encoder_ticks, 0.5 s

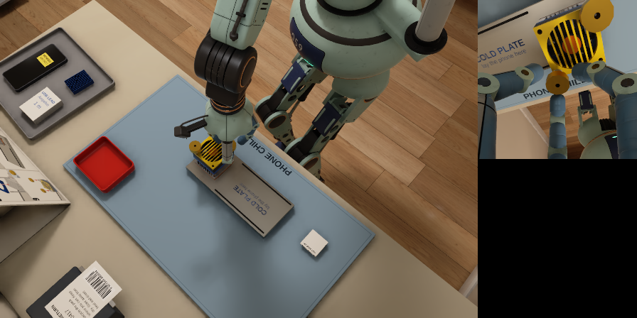R joints -27 24 108 -6 41 156, 403 214 115, 0 0 -100, -56 -83 0, 34, tips 0 -24 146, 22 13 147, -21 13 147. Torso joints 275. Base. Camera 602 598 888, -23 -40 -89, -86 51 -1
1738,2319,3279,1984,2516,3817,34,0,-24,146,22,13,147,-21,13,147,275,0,0,2048

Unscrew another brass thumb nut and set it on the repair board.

1737,2318,3281,1984,2515,3889,23,0,-19,146,17,10,146,-16,10,146,275,0,0,2048
